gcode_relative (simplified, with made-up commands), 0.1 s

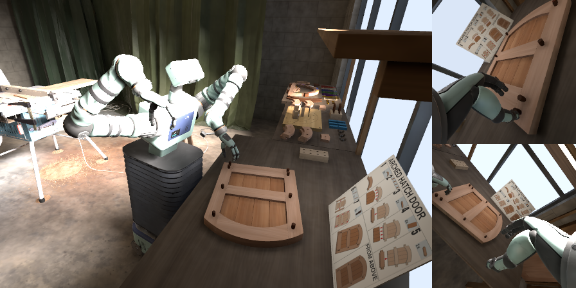R 400 -386 346, 0 0 -100, 96 29 0, 59, tips 12 3 104, 18 75 105, 3 75 105. L 460 -31 82, 6 7 -100, -99 12 -5, 44, tips 13 -11 105, 20 -68 105, 6 -68 105. Base. Camera 968 -934 641, -49 76 -43, 84 55 1

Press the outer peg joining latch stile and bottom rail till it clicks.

T1 G91 G1 X0.0 Y0.0 Z0.0 A0.0 B0.0 C0.0 S58.2
T2 G91 G1 X6.9 Y-11.6 Z9.0 A-0.4 B-0.3 C-6.8 S49.9
